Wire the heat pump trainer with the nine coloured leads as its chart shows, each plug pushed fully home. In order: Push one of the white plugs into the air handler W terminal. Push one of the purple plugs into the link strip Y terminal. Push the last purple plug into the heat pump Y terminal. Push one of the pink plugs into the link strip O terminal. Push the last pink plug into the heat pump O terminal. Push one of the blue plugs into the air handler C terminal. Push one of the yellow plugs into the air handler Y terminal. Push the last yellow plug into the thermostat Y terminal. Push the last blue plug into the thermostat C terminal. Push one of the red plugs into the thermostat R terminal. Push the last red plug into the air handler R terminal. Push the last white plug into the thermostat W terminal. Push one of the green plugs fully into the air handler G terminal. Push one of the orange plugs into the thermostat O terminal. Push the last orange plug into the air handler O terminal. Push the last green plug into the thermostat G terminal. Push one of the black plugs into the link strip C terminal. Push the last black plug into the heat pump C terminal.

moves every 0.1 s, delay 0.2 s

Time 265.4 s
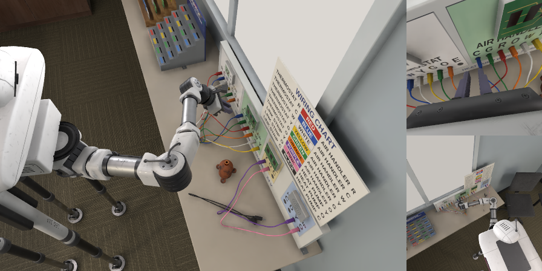C558 R533735426567573514520500402019e483677333

R512500445499506500500e481493463
R512500445500506500500e480497464
R512500446500507500500e479499465
R512500446500507499500e478499467
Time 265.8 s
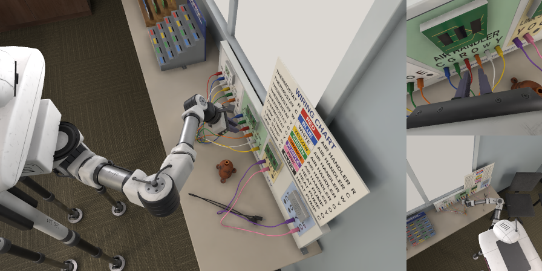C558 R538735402568573507511500401019e475675315

R512499445500506499500e476499469
R512499445500506500500e475499470
R512500446500507500500e476500473
R513500446500507499500e477501476
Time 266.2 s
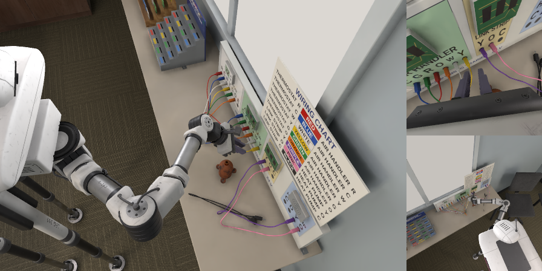C558 R543735378569572501501500400019e466675300

R513500445500506499500e477500479
R512499445499506500500e477501480
R511499446499507500500e479503482
R512503447500507499500e482505485
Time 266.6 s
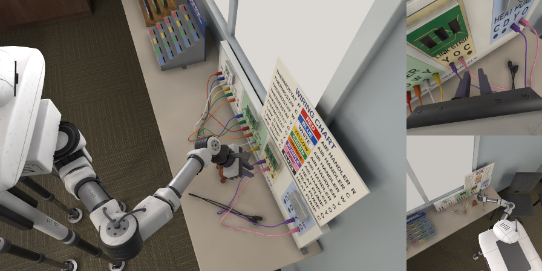C558 R549735354570571494491500400019e455675289

R512509449500506499500e484506487
R509520458500505499500
R507531468500504500500
R505539480
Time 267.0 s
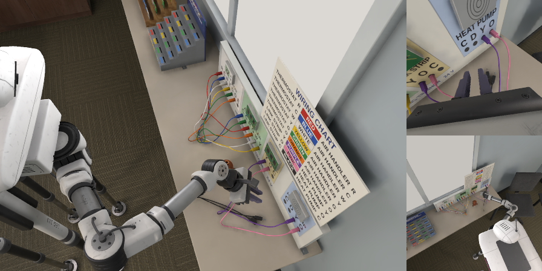C558 R554737331569571487482500402019e447677282

R502542489500501499500
R500536496e504522499
R500527499
R500516500
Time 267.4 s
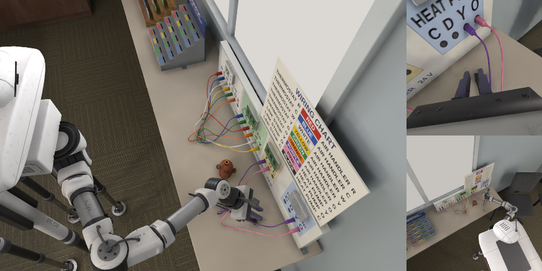C558 R555754324569571485479500402019e446687279

R500507500
R500501500
hold
hold
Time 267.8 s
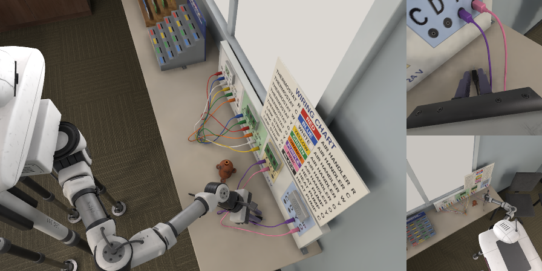C558 R555760324569570485479500402019e447692279

R505500499500501500500
R509500498500503500500
R511502497500503501500
R510504498500502500500
R505508499500502500500
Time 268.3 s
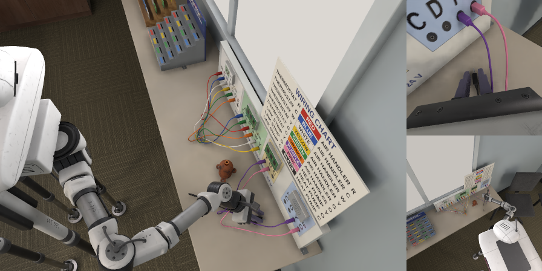C558 R558760323569571483476500403019e449693280

R499510500
R493506502
R490502502
R492500502
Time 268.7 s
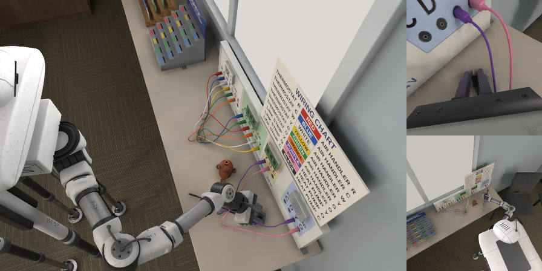C558 R559764323568571482474500403019e451695281

R495501501
hold
R499502500
hold
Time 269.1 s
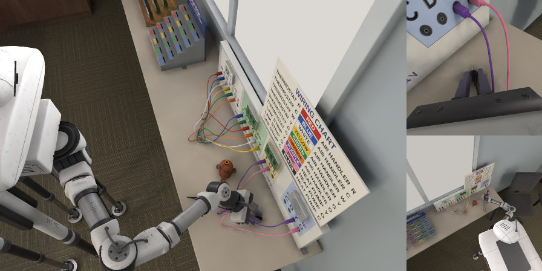C558 R556763323569571482474500403019e449695280

hold
R499501500500500500481
R498500500
hold
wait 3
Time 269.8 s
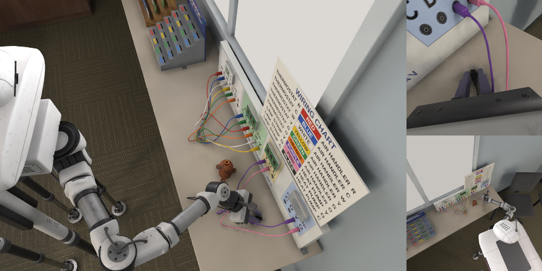C558 R556763323569570482474500403018e449695280

hold
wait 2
R500500503500497500500
R500499506500493500500
R499498510500488500500e496491498
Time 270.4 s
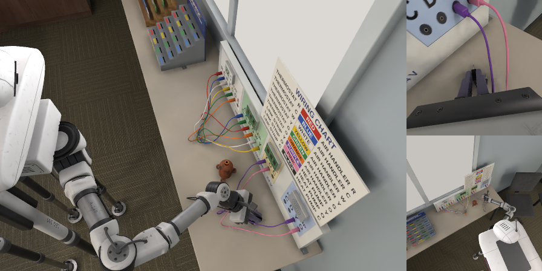C558 R556763323569571482474500403011e449695280

R498497513500485500500
R497496516501483500500
R495497518501482500500
R494496520500482500500
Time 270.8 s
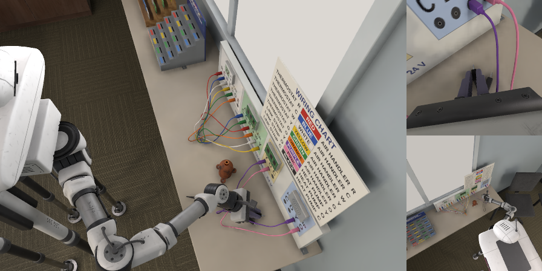C558 R555763328571571493490500400011e447692279

R493494521500483500500
R495485518500486500500e499474504
R497475514500489500500e499467506
R498463512500493501500e498464508
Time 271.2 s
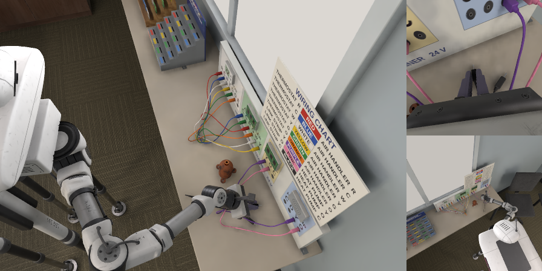C558 R553761336570570512517500401011e445688278

R500456512500497500500e496472506
R503461518500498500500e500485505
R506471523500497500500e507493507
R510490525501497500500e514500509
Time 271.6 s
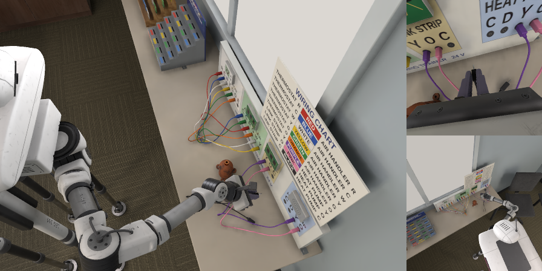C558 R552746342568570520528500404011e444674281

R512506523501498499500e519509510
R513514516500499499500
R512514508
R509508504
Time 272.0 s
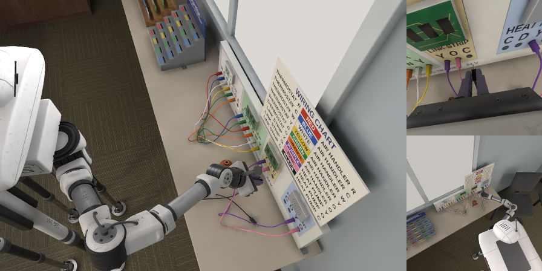C558 R556740352568570523532500405011e449674284

R505503502
R503500500
hold
hold
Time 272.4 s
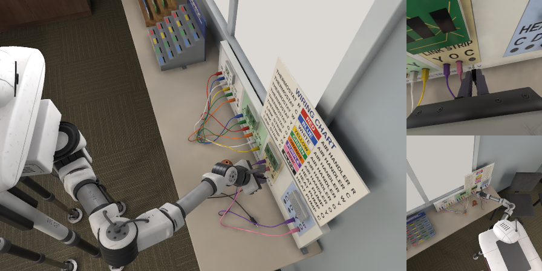C558 R560744355568570523532500405011e453677286

hold
hold
R502500501
R504500503
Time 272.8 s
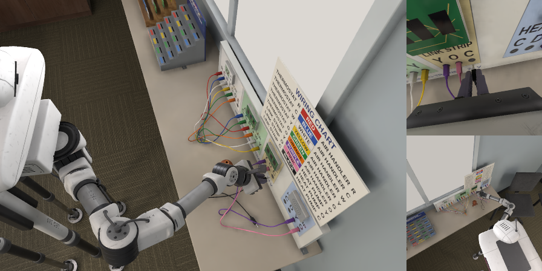C558 R560744355568570523532500405011e454677287

R506500503
R508500503500501500500
R509500503
R509500503
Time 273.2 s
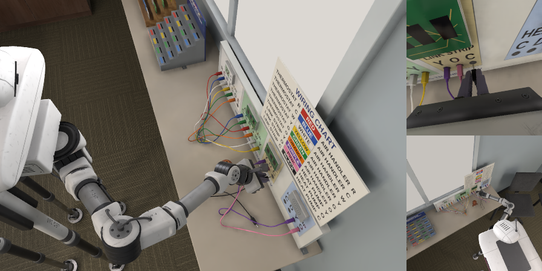C558 R562744356568570523532500405011e455678288

R511500504
R512500504
R510500504
R509501503
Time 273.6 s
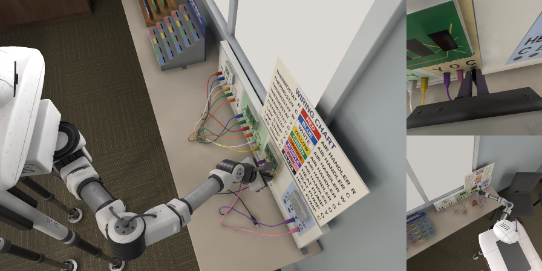C558 R565744357567571522531500405011e458678290

hold
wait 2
R504501502501500498517
R502501501
R501501501
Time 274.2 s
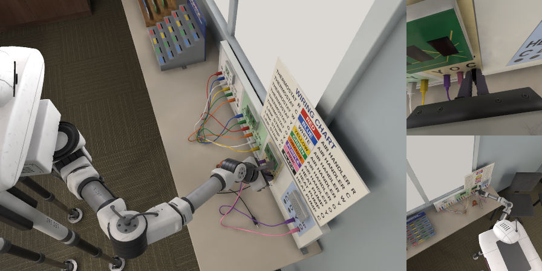C558 R566744357567571522531500405011e459678291

R500501500
hold
hold
hold
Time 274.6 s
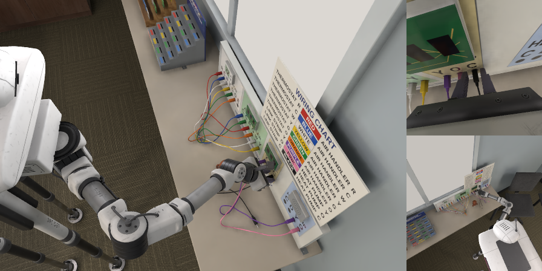C558 R567744357568570522531500405028e459679291

hold
R496491499
R492483496
R486481490500504500500
R483485485500509501500e484482493
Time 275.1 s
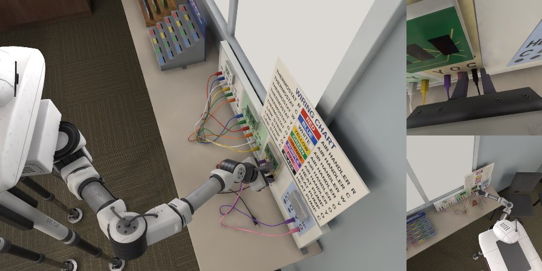C558 R566743357568570522531500405028e458678290

R486491482500514501500
R492496481499517500500
R495499480499519500500
R496499479500520500500
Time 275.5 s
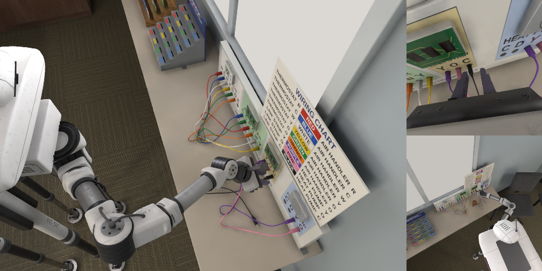C558 R560736351570570514519500402028e452672287

R496499480500519500500e503510498
R496500480500519500500e504513498
R496500480500519501500e505506502
R496501481500519501500e506500505
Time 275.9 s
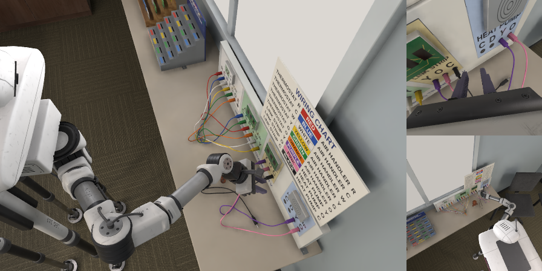C558 R558735342571570493490500401028e452673287

R496510481500518500500
R497522483499515500500
R498533489499510500500
R498540494500506500500
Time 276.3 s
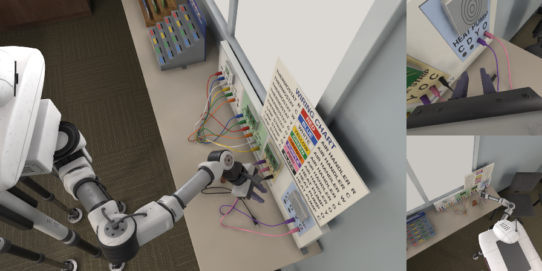C558 R556737334566571474462501407028e454675288

R499539498500503500500e509515504
R500533498500502500500e509509506
R499523496500506500500
R496514492500511500500
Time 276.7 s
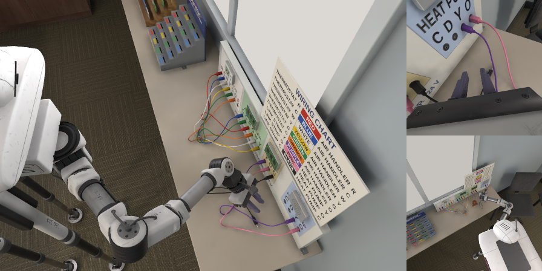C558 R555751330562571467453500412028e458682289

R496506489500515500500
R496502487500518500500
R495500486500518500500
R495500488500517500500
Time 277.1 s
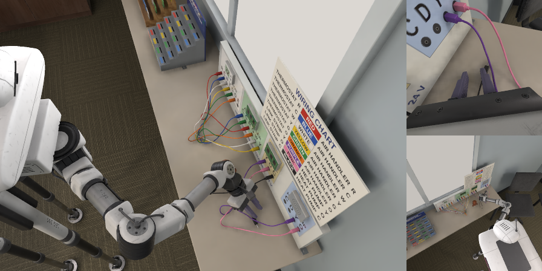C558 R554760327557571458440500420028e462686292

R497499492500512500500
R498500496500506500500
hold
hold
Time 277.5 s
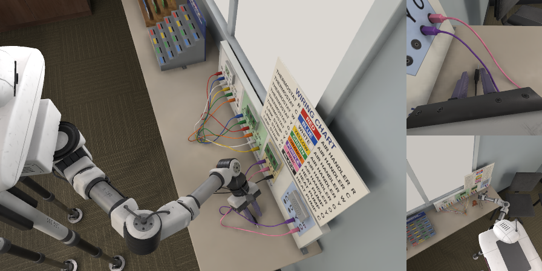C558 R552760322545571446423501437028e465688295

hold
R501505499500501500500
R500510498
R500510499500501501500
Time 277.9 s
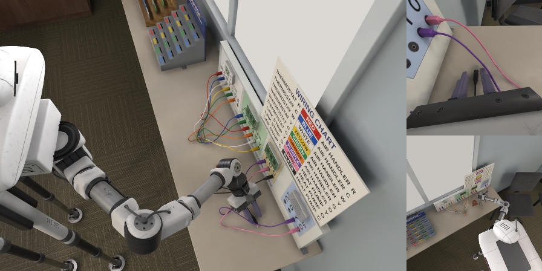C558 R552760322544571445421501438028e465688295

R500507500
hold
hold
hold
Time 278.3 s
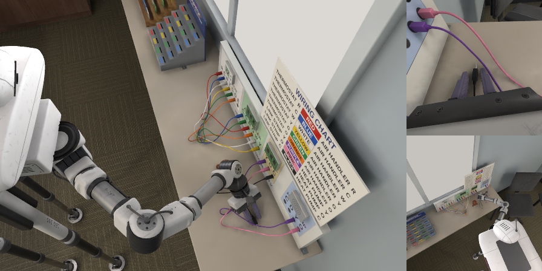C558 R552764321543571444421500439028e466691296

R500500499500500500472
hold
R500500500
hold
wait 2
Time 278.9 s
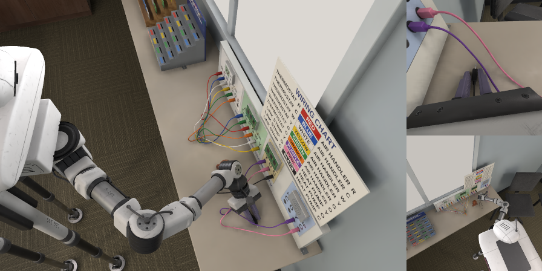C558 R552764321543571444421500439012e466691296

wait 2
R499498502500499500500
R499495504500496500500
R500494507500492500500
R502494510500488500500
